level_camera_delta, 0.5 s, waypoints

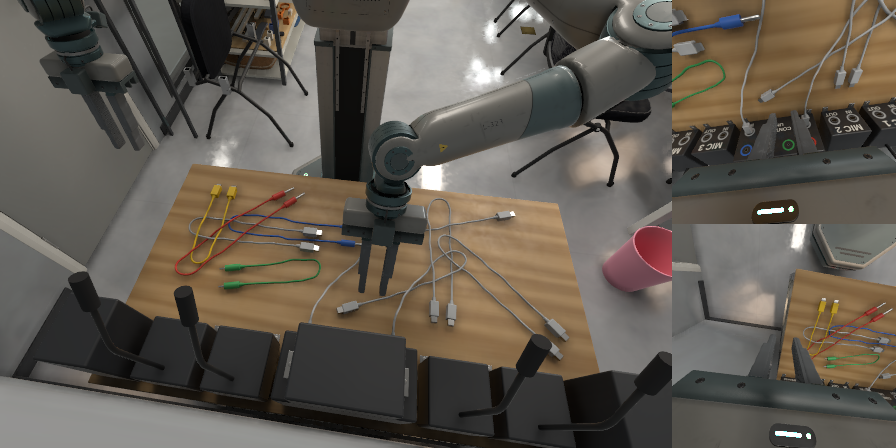R -420 490 496, -2 99 -17, 99 0 -13, 30. L 67 585 226, -7 90 -43, 99 0 -14, 27. Base. Camera 693, 0 85 52, 100 0 0

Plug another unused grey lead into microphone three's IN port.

R499499500500500500500 L628509513501500499500 B500499500
